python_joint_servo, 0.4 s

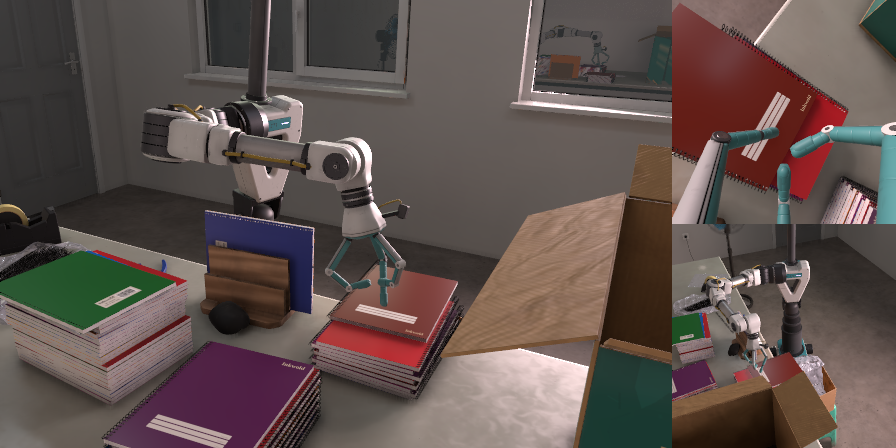R joints 117 50 -112 80 -84 70 -81, 706 -288 908, 30 2 -96, 33 -94 8, 19, tips 0 -15 199, 14 8 146, -14 8 146. Torso joints 251. Base. Camera 1313 -1099 1464, -62 69 -36, 74 67 1
arm.servo_j([2.041, 0.878, -1.952, 1.397, -1.468, 1.222, -1.422])
arm.gripper.move(0.019)
arm.move_thumb(0.000, -0.015, 0.199)
arm.move_index(0.014, 0.008, 0.146)
arm.move_middle(-0.014, 0.008, 0.146)
torso.move(0.251)
base.move(0.000, 0.000, 0.000)

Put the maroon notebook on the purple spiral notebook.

arm.servo_j([2.107, 0.522, -2.014, 1.497, -1.616, 1.457, -0.986])
arm.move_thumb(0.000, -0.015, 0.200)
